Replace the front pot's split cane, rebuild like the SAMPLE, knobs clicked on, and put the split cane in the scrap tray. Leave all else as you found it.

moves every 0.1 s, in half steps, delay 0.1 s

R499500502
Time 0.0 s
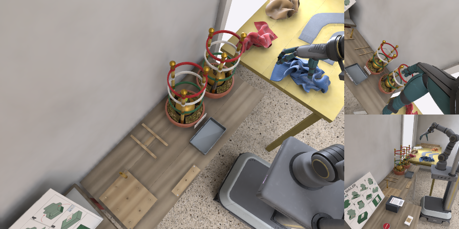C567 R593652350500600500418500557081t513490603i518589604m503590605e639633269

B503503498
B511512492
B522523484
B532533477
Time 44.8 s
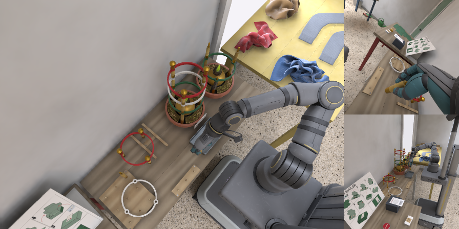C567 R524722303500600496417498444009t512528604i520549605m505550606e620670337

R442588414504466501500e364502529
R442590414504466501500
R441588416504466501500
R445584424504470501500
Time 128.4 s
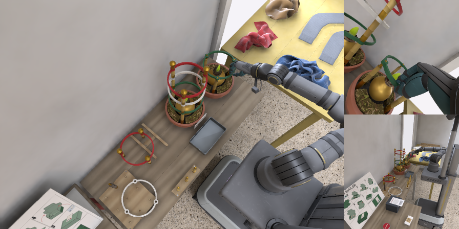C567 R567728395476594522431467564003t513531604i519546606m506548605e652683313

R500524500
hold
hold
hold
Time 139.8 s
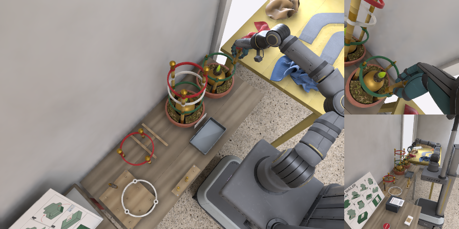C567 R570711408500600499426501567009t513528604i520549605m506549605e636673329

R504504528502538501500
R501502517502526501500
hold
hold
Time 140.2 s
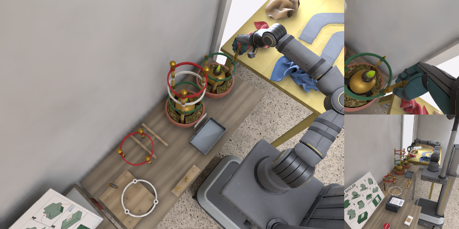C567 R571711413500600500443500582009t513528604i520549605m506549605e634668329

hold
R498504499499500498500
R498510499497500497500
R498514501497500497500
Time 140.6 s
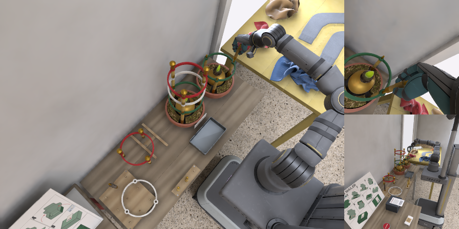C567 R571712413500600500444500583009t513528604i520549605m506549605e633668329

R499516502
R500516500
R500520500
R500522500
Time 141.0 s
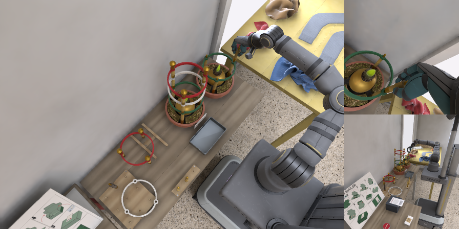C567 R571714413501600499444502583009t513528604i520549605m506549605e633668330

R498520499
R498514499
hold
hold
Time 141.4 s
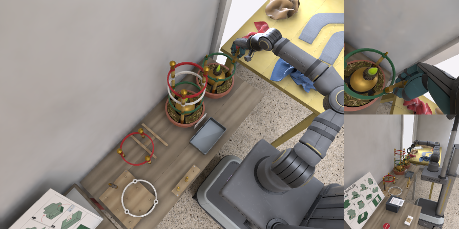C567 R571718413501600499444502583009t513528604i520549605m506549605e633669330

hold
R499500502t500503499i500499500m500499500
R499498502t500501500i500500501m500500501
Rt500499500i500501500m500501500
Rt500498500i500502499m500502499
Rt500497500i500502499m500502499
R498496499t500497500i500503500m500503500
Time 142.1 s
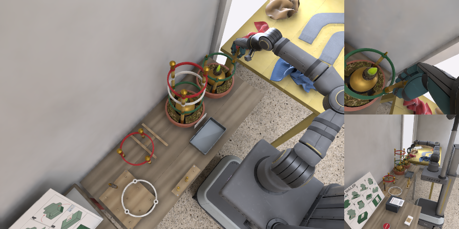C567 R571717413501600499445502583011t513526604i520551605m506550605e633669330

R498484499t500494500i500507500m500508500
R497468497500496500500i500507500e498496499
R490446491499486498500i500506500m500506500e496494501
R482428482499476496500e491492504
